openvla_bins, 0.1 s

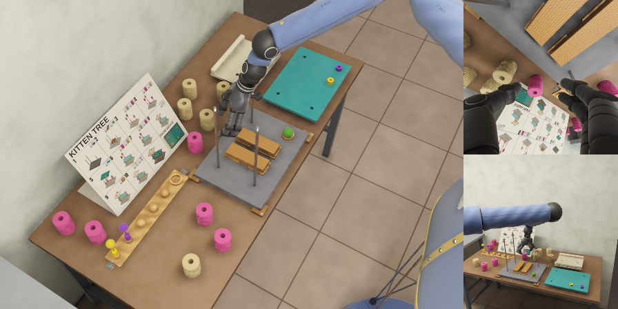R -27 -115 1703, -38 59 72, 19 81 -56, 72, tips 0 -48 176, 15 46 178, -15 46 178. Base. Camera 1501, -1 -56 -83

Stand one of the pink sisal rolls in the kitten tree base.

113 132 135 127 124 132 121 128 128 128 128 128 128 128 128 128 128 128 128
